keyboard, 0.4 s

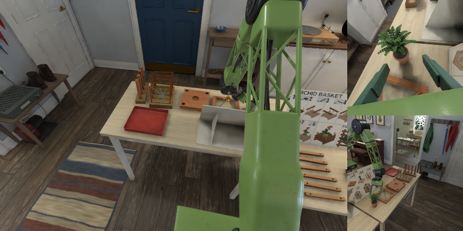R 478 674 769, 74 65 18, 24 -1 -97, 84. Base. Camera 1556, 0 73 69, 100 0 0

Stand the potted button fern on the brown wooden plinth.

> d38 f30 w20 q5 j2
